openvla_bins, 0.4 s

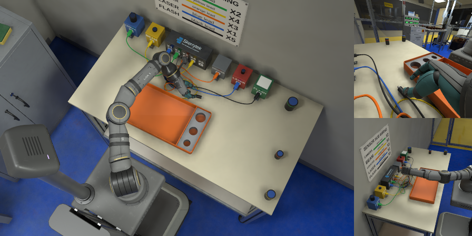R 76 -116 1696, 66 21 73, 8 94 -34, 15, tips 13 20 105, 13 58 105, 5 37 62. Base. Camera 1619, -3 -34 -94

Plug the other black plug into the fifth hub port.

119 132 142 128 130 131 47 128 128 128 128 128 128 128 128 128 128 128 128
